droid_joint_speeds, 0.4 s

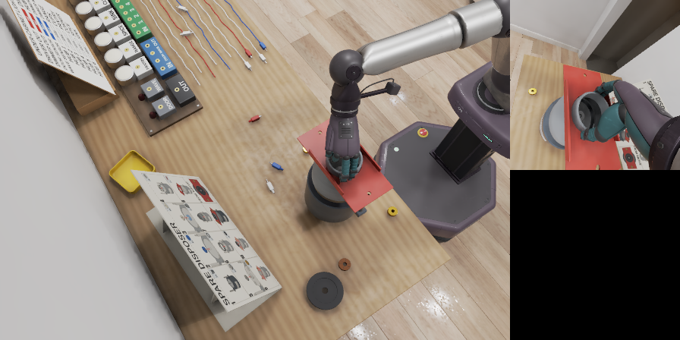R joints 14 33 -1 62 37 75 -79, 634 -30 262, 0 0 -100, 53 85 0, 79, tips 15 1 124, 24 95 125, 6 95 125, -10 43 56, -22 42 51. Torso joints 595. Base. Camera 1023 260 1207, -18 -37 -91, -85 53 -5

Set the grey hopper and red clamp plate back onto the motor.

[0.00, 0.01, 0.00, 0.01, 0.00, -0.01, -0.01, 0.33, 0.000, 0.000, 0.000, 0.000, 0.000, 0.000, 0.000, 0.000, 0.000, 0.000, 0.000, 0.000, 0.000, 0.000, 0.000, 0.000, 0.000, 0.000, 0.000]
